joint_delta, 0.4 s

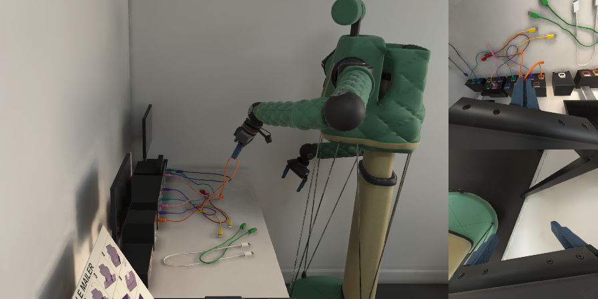R joints -48 9 -11 135 -16 -70 150, 246 -225 -5, 33 -15 -93, 68 -65 35, 110. L joints 87 81 -109 143 51 -61 56, 525 332 316, 42 -12 -90, 27 96 0, 4. Torso joints 872. Base. Camera 413 2043 889, 9 -95 -31, -99 -11 4

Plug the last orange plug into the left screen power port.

L500500500500500500500502 B500500500
